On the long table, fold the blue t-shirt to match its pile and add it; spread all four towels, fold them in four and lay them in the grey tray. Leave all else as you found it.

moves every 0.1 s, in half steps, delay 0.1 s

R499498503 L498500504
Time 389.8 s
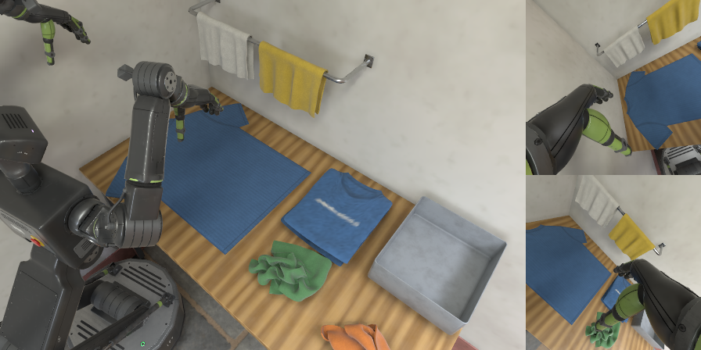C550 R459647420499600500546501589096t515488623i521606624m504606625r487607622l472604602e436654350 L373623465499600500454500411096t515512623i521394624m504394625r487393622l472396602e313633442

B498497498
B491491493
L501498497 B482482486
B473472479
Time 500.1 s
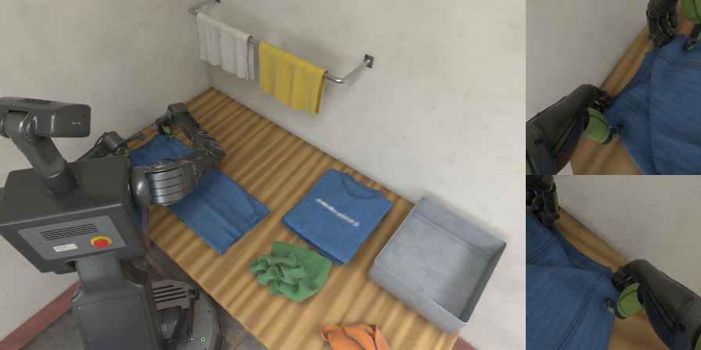C550 R394776539500600500425500566032t515526623i521572625m504573625r487572622l473574609e454722462 L358774505500600500542500409020t516465622i521432624m504429625r487430622l473428609e316737427

Rt500492502 Lt500496500i500503500m500503500r500503500l500503500
Rt500491502m500501501 L498504497t499502501r500504500l500504500
Lt499505502i500499501
R504508495t501491501 L498506497r500503500l500503500
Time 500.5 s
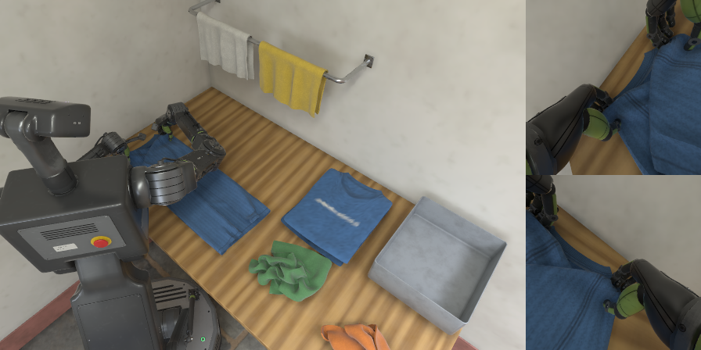C550 R394776539500600500425500566035t515523624i521573625m504573626r487573622l473575609e454722462 L358774505500600500542500409017t516464622i521433624m504431625r487434622l473432609e315737427

Rt501491501 Lt499506502
Rt501501500i500498500m500499500r500494500l500494500 Lr500501500
R504508495t501509499i500496499m500497499 L499508496t499508502i500497501r500498500l500498500
R504506495t501515497i500493499m500496499 Lt499510502i500496501m500499501r500495500l500495500
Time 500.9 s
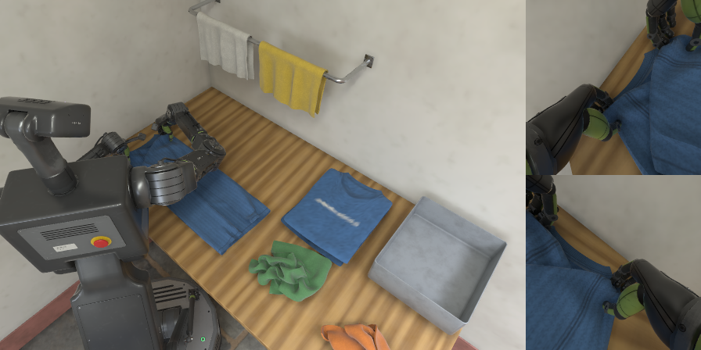C550 R395776538500600500425500566032t515525624i521570625m504572625r487568622l472570609e455722462 L358774505500600501542501409020t515467623i521433625m504431625r487434622l473432610e316737427

Rt501515497i500493499m500496499 Lt499511502m500498501r500494500l500494500
Rt501509498m500497499r500498500l500499500 Lt500512502i500496500
Rt500502500i500498500m500497500r500497500l500497500 L497506495t500512502
R499504498t500499501 Lt500512502i500497500
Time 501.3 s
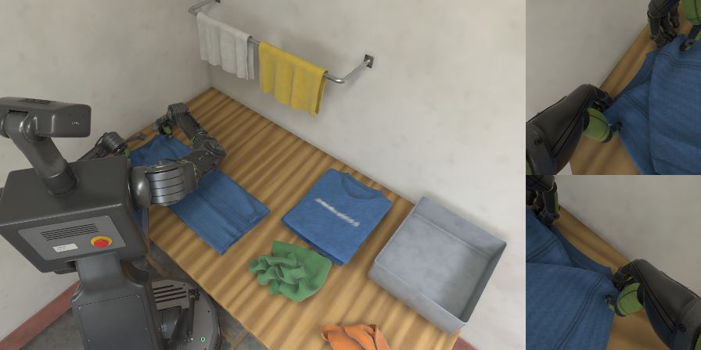C550 R395776538500600500425500566019t516533623i521565625m504569625r487565622l472568609e455722462 L358774505500600500542500409029t515474624i521429625m504429626r487429622l472427610e315737427

R501506497t500498501i500501500r500498500 Lt500511501
Rt500498501m500499500 Lt500500501i500501500m500501499r500506500l500505500
R502506496t499496501i500502500r500502500l500501500 Lt501491498i500504499m500503499
Rt499494502i500502501r500504500l500504500 Lt502482496i500508498m500505498
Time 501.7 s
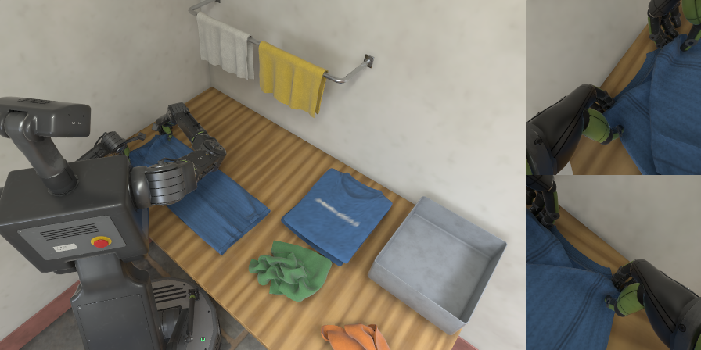C550 R395776538500600500425500566020t516532623i521567625m504568625r487565622l472567609e455722462 L358774505500600500542500409027t515473624i521431625m504431625r487434622l472432610e315737427

R502506496t499493502i500502501m500500501r500504500 L499506496t502478494i500510498m500506499
Rt500499500i500501500r500498500l500498500 Lt503475491i500513497m500507498l500501500
Rt500505499i500497499m500498500r500496500 L499504496m500506499r500502500l500502500
R504506495t501510498i500494499m500497499r500495500l500496500 L499504496t500491497i500507498r500503500l500504500
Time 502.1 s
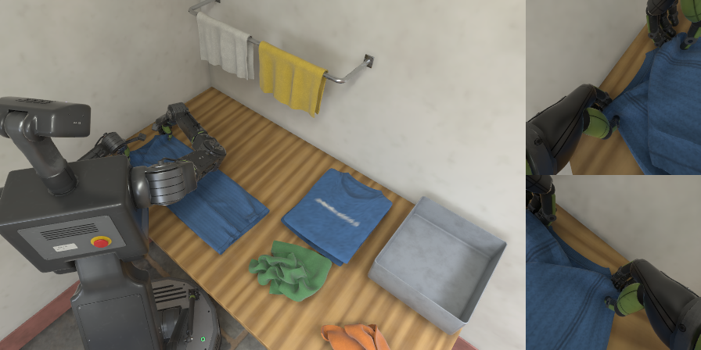C550 R395776538500600500425500566020t515533623i521567625m504568625r487565622l472566609e455722462 L358774505500600500542500409004t517456619i521438624m504436624r487436622l472433610e316737427

Rt500508498 Lt500497500i500505499m500503500r500504500
Rl500499500 L498506497t499501501i500503500m500502500l500503500
Rt500502500i500499500r500499500l500498500 Lt499504502i500502501m500501501r500503500l500502500
Rt500499501i500501500 Lt499505502i500501500l500502500
R501506497t500498501m500499500 Lt499506502l500502500
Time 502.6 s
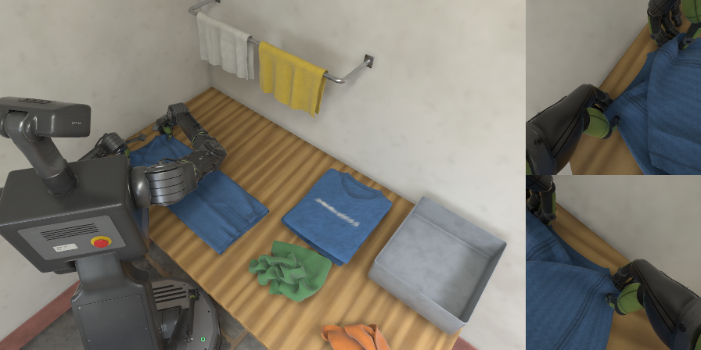C550 R395776538500600500425500566014t516536623i521565625m504567625r487562622l472564609e455722461 L358774505500600501542501409008t517460622i521438624m504437625r487440622l472438610e315737427

Rt500502500i500498500m500498500r500499500 L499508496t499505502i500499500l500501500
R502506496t500505499i500496500m500497500l500499500 Lt499507502i500499501r500498500l500499500
Rt501512496i499493498m500495499 Lt499505502i500498501r500501500l500500499
R502506496t502519492i499489496m500492498r500498499l500499500 Lt500497500i500502500m500502500r500501500
R502506496t502517493i499490497m500493498l500499500 L498508494t501489497i500506498m501504499l500501500
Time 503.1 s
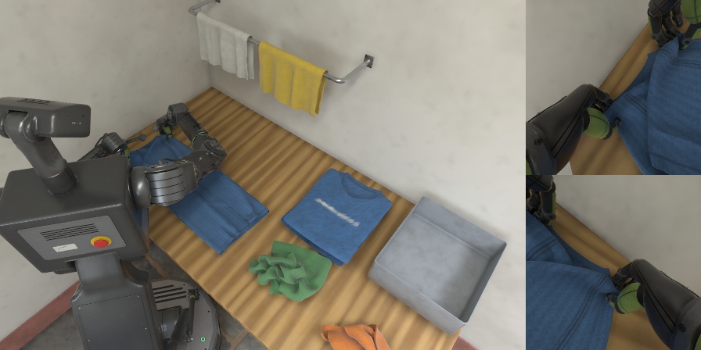C550 R395776538500600500425500566006t516542621i521561624m504564624r487561622l472563609e455722461 L358774505500600501542501409009t516461622i521438625m504437625r487440622l472438609e316737427

Rt501511496i500493498m500495499 Lt501488496i500507498
Rt503519491i500488496m500494498r500499500l500499500 L498506494t501482492i499511496m501507498r500501500l500502500
R502506496t503520490i500487495m500493498r500498500l500498500 Lr500502500
Rt503525487i499484494m501491497 L499506496t502476488i499515495m500509497
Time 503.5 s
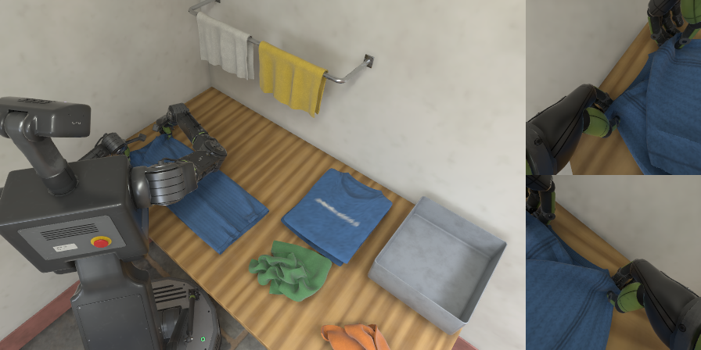C550 R395776538500600500425499566004t516543621i521561624m504562624r487560621l472562609e455722461 L358774505500600501542501409003t516457621i521439624m505439625r487441622l472440609e315737427

R504506495t504525486 Lt503475486i500516494
Rt504526486i499483494 L498506494t503474486i500517494m500509496
R504506495i499482493m500491497r500499500l500499500 L498508494r500501500l500501500
Li499518493m500510496
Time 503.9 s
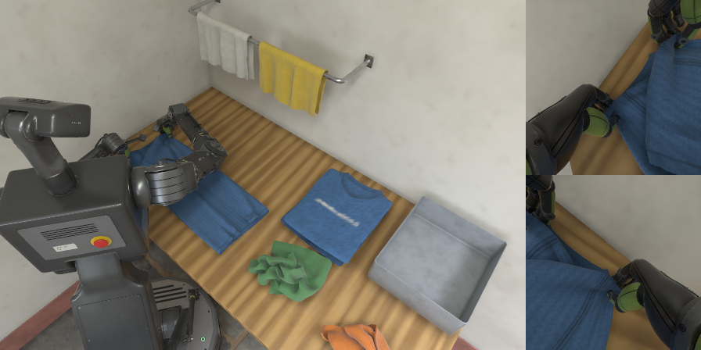C550 R395776538499600501425499566003t516544621i521562625m504562624r487558621l472560609e456722461 L358774504500600501542501409002t517457621i522439624m504440624r487442622l472441609e315737427

Ri499481493 Lt503473485r500502500
R502508496t504526486m500490497r500499500 L499506496i498518493
Ll500501500
Rl501499500 L499508496r500501499
Rt504527485i499480492r500499500
Rm501490496
Rl500499500
Lm501510496
hold
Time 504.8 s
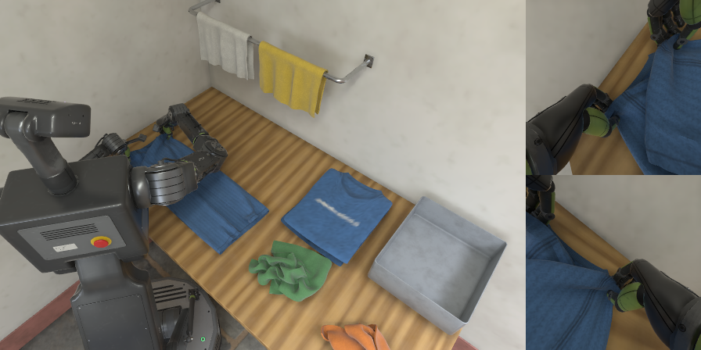C550 R395776538499600501425499566002t516544621i522561625m504561625r487557621l473558609e456722461 L359774504500600501542501409002t516457621i520439625m503440624r487443622l472442609e316737427

hold
R506496491r500499500 L502496492500502500500
R510484486500500500500 L504484488
R512474485501500502500 L507474486501502502500i500519493r500501500
R512466485502500503500 L510468486502504503500
R512464485 L512466485504506502500
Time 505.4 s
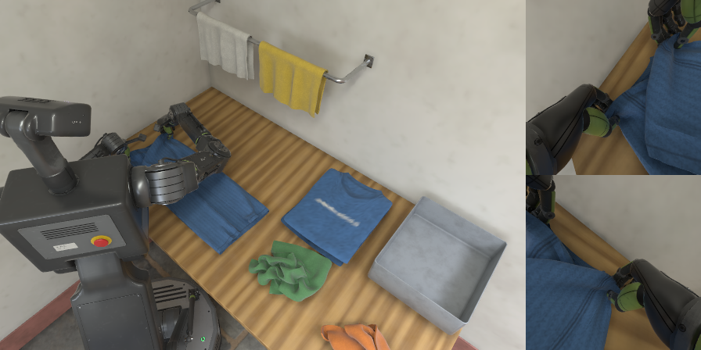C550 R398772536498600501425498566002t516544622i522561625m504561625r487556622l473558609e461722459 L360770502499600502540502408002t517457622i521439625m504441624r487444622l472442609e315737427

R513464484502500503500 L513466484504504502500t503472485m501510496r500501500l500501500
R517464482504500502500 L514464481504504502500
R519462478505500504500 L517462479506506501500
R521460477503500505500 L521462477506506501500i498520492r500502500
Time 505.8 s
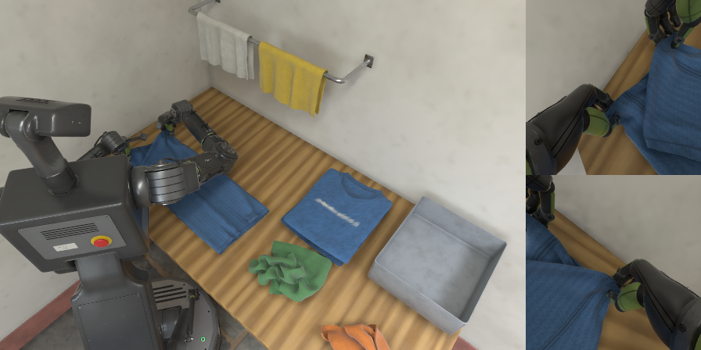C550 R401765533496600504425495566002t516544621i522561625m504561625r487556622l473558609e468721457 L363763499498600505537505407001t518457622i522439625m504441625r487444622l472443609e315737427

R524458475503498505500 L522460476506506501500
R526456474503498505500 L526456474507508503500
R528456470503498505500 L529454471507508503500e508490512
R530454469506500506500 L530454469507508503500
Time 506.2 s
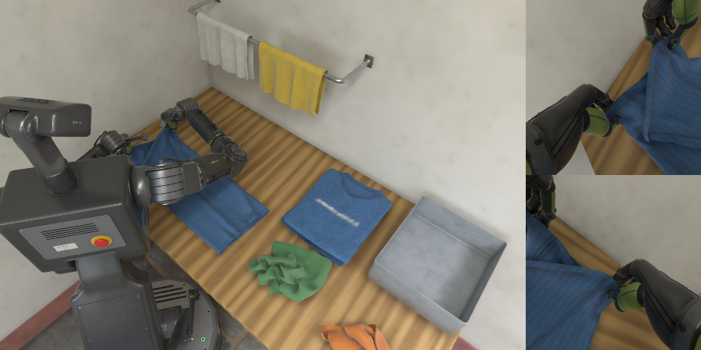C550 R407755527492599507425489565002t516544621i522562625m504561625r487556622l473558609e478719452 L370753494496599511531511406001t517456622i520439625m504441625r487445622l472443609e317736428

R531452470506500506500 L530454469507508503500m500510496
R530452469504498507500t503527485 L528454470507508503500
R528454470504498507500 L528452470508508502500
R528456470503498505500 L528454470507508500500t503472484l500501500
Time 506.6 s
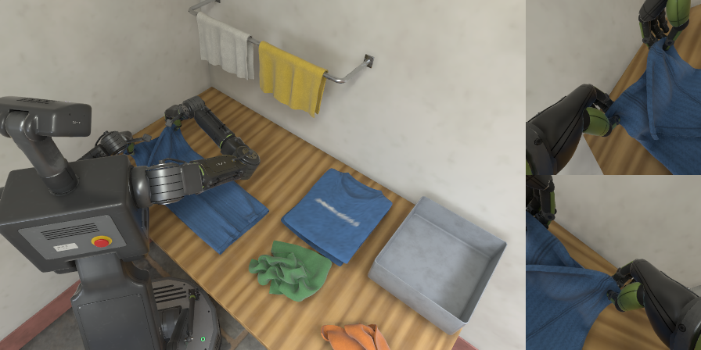C550 R413745521487598511425483564002t516544621i522562625m504561625r487556622l473558609e487715446 L376743488495598517525517405001t517456622i520439625m503442625r487446622l472443609e320734431

R526454471503498505500 L526456471506508501500
R525456472503498505500 L525456472507508503500e511476524
R524458475503500505500 L526456474508508502500e498454537
R524460475505500504500 L524460475507506500500e474408562
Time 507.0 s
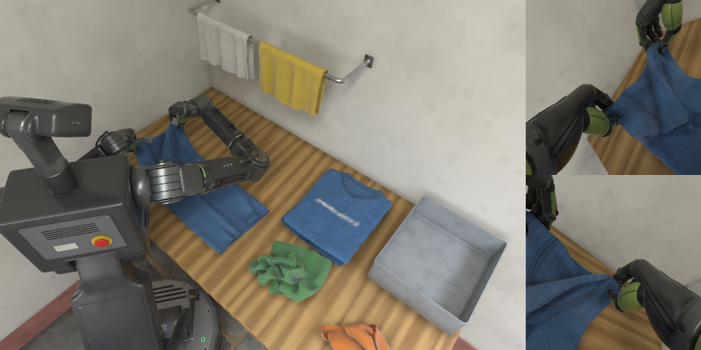C550 R419736516483598514425478563002t517545621i522562625m504561625r487556622l473558609e495710441 L382734482495597522519523404001t517456622i520439625m503442625r487446622l472444609e322729436

R521464474505498504500 L518464476504504499500e466376572
R519468478503498505500i498479492 L513468480503504501500e481390555
R517470479503500505500 L516468480503504501500e497418535
R516470480502500503500m500489496 L516470480504504502500e506434524
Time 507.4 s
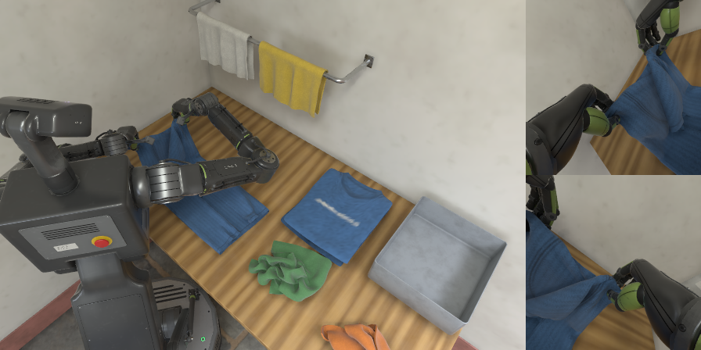C550 R423729511479596517426473561002t517545621i522562626m504561625r487556622l473558609e501705435 L387727478496596526515527405001t517456622i520438625m503442625r487446622l472444609e318706448

R517472482502500503500t503527485r501499500l500499500 L514472481504504502500e510440520
R515474483502498503500 L512474482503504501500e510448515
R511478483502498503500 L512476482504504499500e508458512
R505486490r500499500 Le504474507
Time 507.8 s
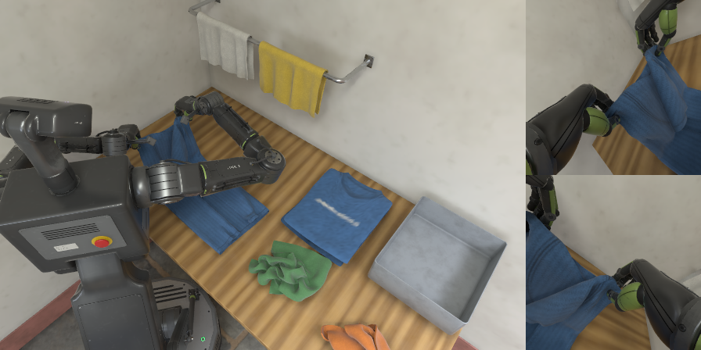C550 R427724508477595519426470560002t517545621i522562626m504561625r488556622l472557609e505700431 L390722475496595530512530405001t517456622i520438625m503442625r487446622l472444609e320695451

R501492494 L501494494500502500500
Ri498478491m501489495
hold
hold
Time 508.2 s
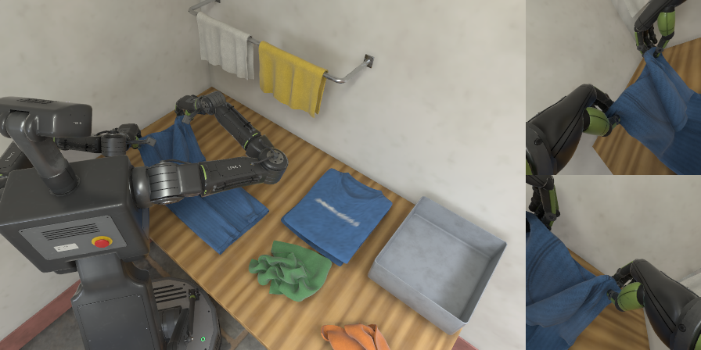C550 R427723508477595519426470560002t517545621i522562626m504561625r488556622l473557609e506700430 L390722474496595530511530405001t517456622i520438625m503442625r487446622l472444609e320694451

hold
hold
hold
hold
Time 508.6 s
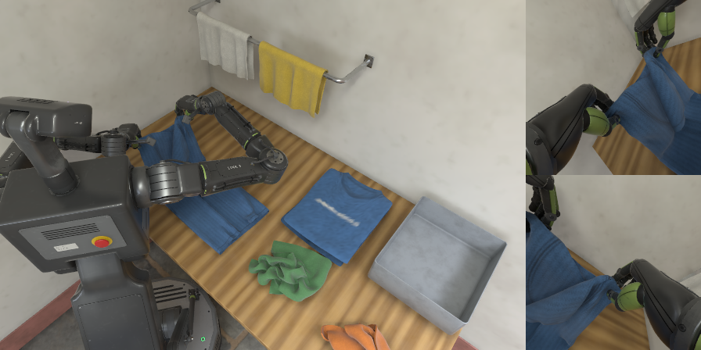C550 R427723508477595519426470560002t517545622i522562626m504561625r488556622l473557609e506700430 L390722474496595530511530405001t517456622i520438625m503442625r487446622l472444609e320694451

hold
hold
B497498500
B488492500
B477484500
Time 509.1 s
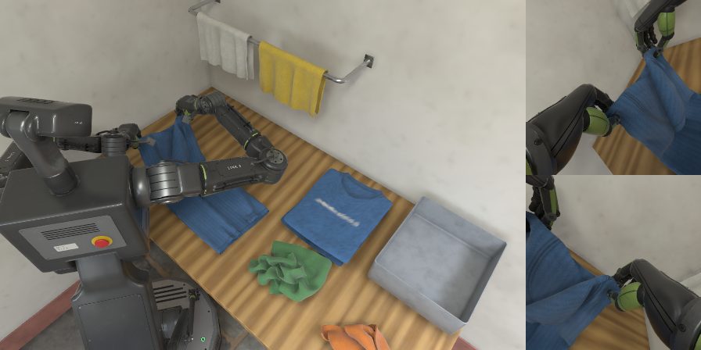C550 R427723508477595518426470560002t517545622i522562626m504561625r488556622l473557609e507699429 L391722474496596529511530405001t517456622i520438625m503442625r487446622l472444609e322694450

B467476500
B458470500
B452467500
B449465500
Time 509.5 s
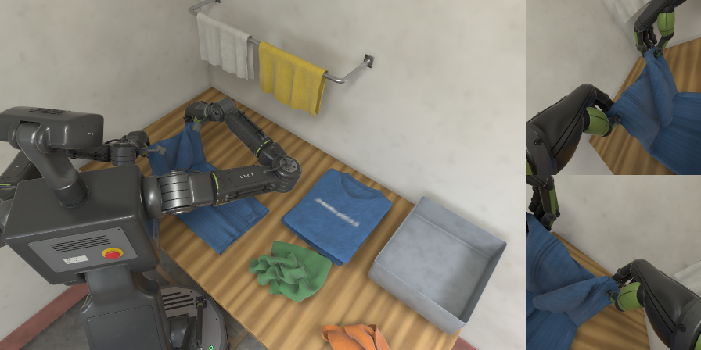C550 R445723492477595519426470560002t517545622i522562626m504561625r488556622l473557609e523699414 L408721458496595530511530405001t517456622i520438625m503442625r487446622l472444609e338694436

B450465500
B454468500
B459471500
B468477500
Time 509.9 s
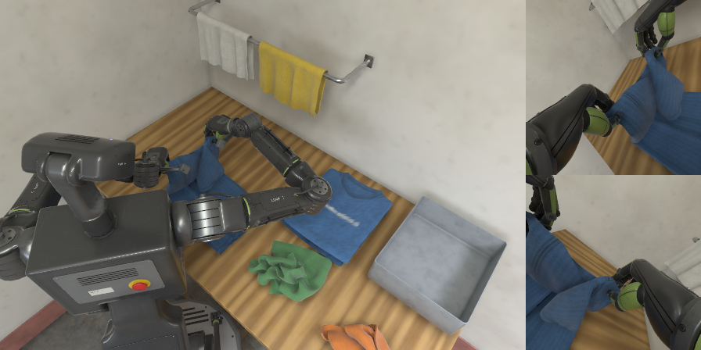C550 R461723477477595519426470560002t517545622i522562626m504561625r488556622l473557609e541700398 L424721443496595530511530405001t517456622i520438625m503442625r487446622l472444609e355694419

R496498501 B478485500
B489493500
hold
hold
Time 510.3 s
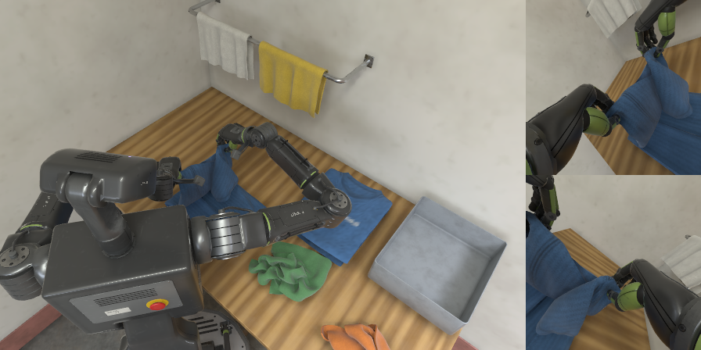C550 R468723469476595519426470560002t517545622i522562626m504561625r488555622l473557609e546700393 L431721436496595530511530405001t517456622i520438625m503442625r487446622l472444609e360694413

hold
hold
hold
hold
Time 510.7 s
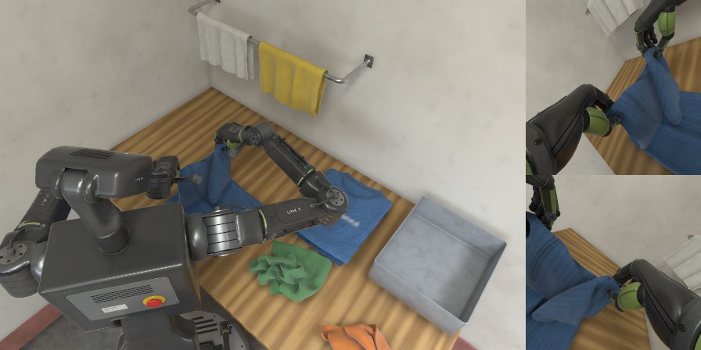C550 R468723470477595519426470560002t517545622i522562626m504561625r488555622l473557609e546699393 L431722437496595530511530405001t517456622i520438625m503442625r487446622l472444609e361694414

hold
hold
hold
hold
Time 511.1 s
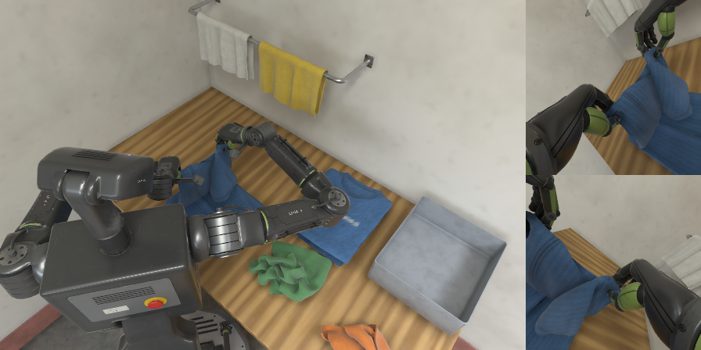C550 R468723470477595519426470560002t517545622i522562626m504561625r488555622l473557609e546700393 L431722437496595530511530405001t517456622i520438625m503442625r487446622l472444609e361694414

hold
hold
R494498499 L496498498 B499500498
R489498502500498500500 L491498501500498500500 B499500496
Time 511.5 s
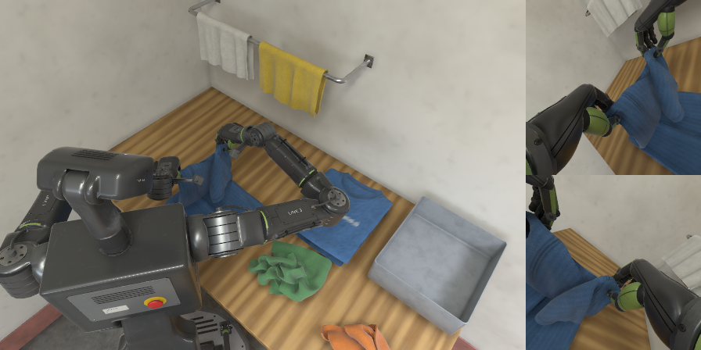C550 R468723470477595519426470560002t517545622i522562626m504561625r488555622l473557609e546700393 L431722437496595530511530405001t517456622i520438625m503442625r487446622l472444609e361694414

R486496504 L487498502 B498500494
R481496508500496500500 L485498503500496500500 B498500492
R478496510 L483498504500496500500 B497500490
R474496512502496499500 L480498506500494500500 B496500488
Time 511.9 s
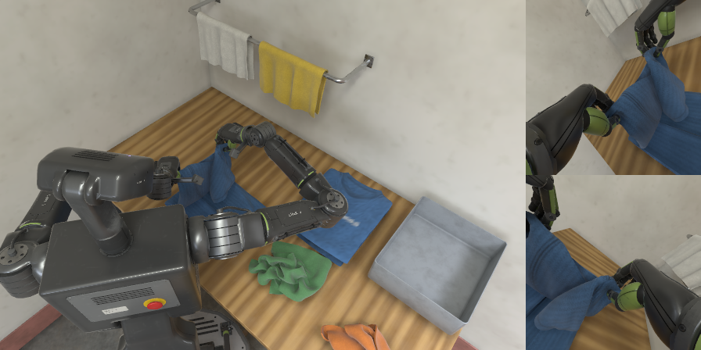C550 R467723471476595518426470560002t517545622i522562626m504561625r488555622l473557609e544703393 L431722437496595529511530405001t517456622i520438625m503442625r487446622l472444609e361694414

R471498514502494499500 L476498506500494500500e483492499 B495500486
R465496516500492500500 L473496506502494499500e480488499 B495500484
R462496518500494500500 L471496507502492499500e480492499 B495499482
R458496520500494500500 L469498511500492500500e477494498 B494499481
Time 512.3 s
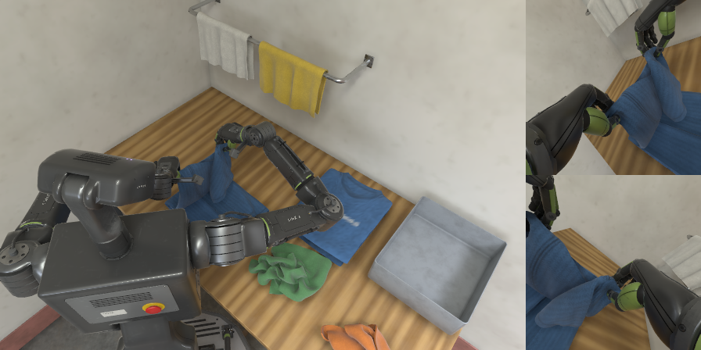C550 R467723471477595518426470560002t517545622i522562626m504561625r488555622l473557609e541708393 L430722437496595530512530405001t517456622i520438625m503442625r487446622l472444609e361692415

R459496522500492500500 L468498514500492500500e479494497 B494500480
R457496521502490499500 L466496510500492500500e475492498 B493500478
R452496522502490499500 L463496510500490500500 B493500477
R450496523501492502500 L463498512500490500500 B493500477
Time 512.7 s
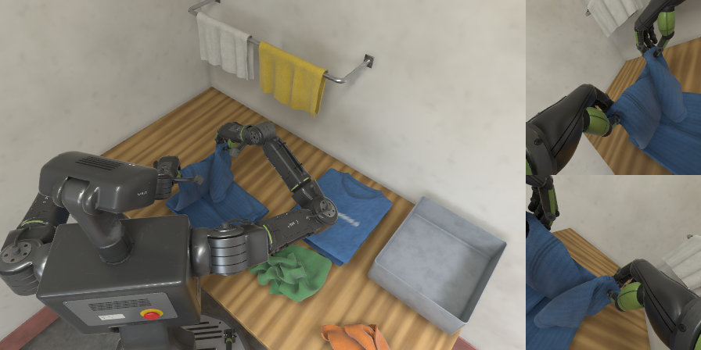C550 R467723470477596518425471560002t517545622i522562626m504561625r488555622l473557609e538711392 L431722437496595530512530405001t517456622i520438625m503442625r487446622l472444609e361691416

R452496525501492502500 L463498512500490500500 B493500477
R452496525500490500500 L463498512500490500500e472492497 B492500476
R452496525502490499500 L463498512500490500500e472490497 B492500476
R452496525502492499500 L462498511500492500500e471494495 B493500477
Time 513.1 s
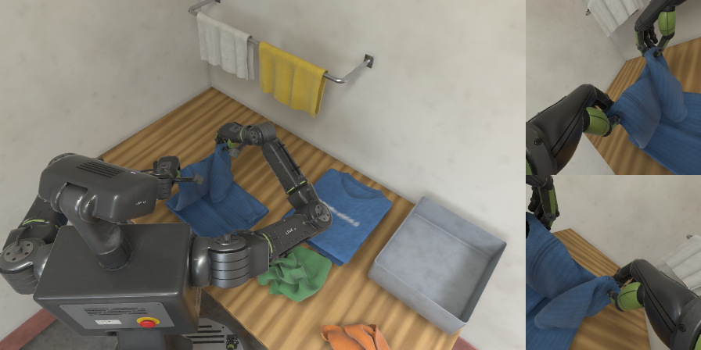C550 R467723470476595518426470560002t517545622i522562626m504561625r488555622l473557609e534712389 L431722437496596529512530405001t517456622i520438625m503442625r487446622l472444609e361690416

R452496525500492500500 L463498512500492500500e471498495 B493500477
R452498525500492500500 L464496514500490500500e472494497 B493500477
R455498522502492499500 L465496513500490500500e476496496 B493500478
R458496520502492499500 L466496510503492501500e472494497 B494500480
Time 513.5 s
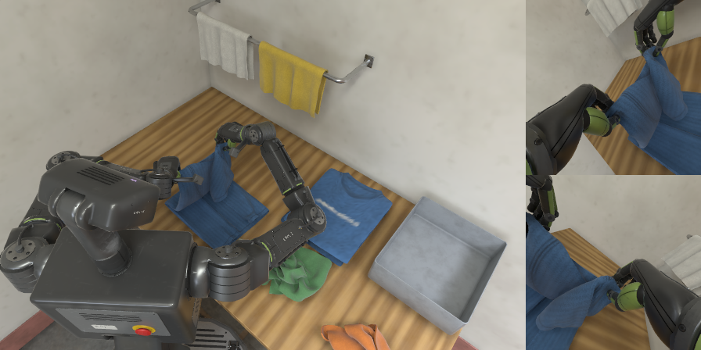C550 R467724471477596518426470560002t517545622i522562626m504561625r488555622l473557609e530711387 L431722437496596529512530405001t517456622i520438625m503442625r487446622l472444609e361689417

R460496519500492500500 L468498509502492499500 B494499481
R462496518500492500500 L471498510500492500500 B495499482
R465496516501494502500 L474500508498494501500 B495500484
R469496515501496502500 L478498507500494500500 B495500485
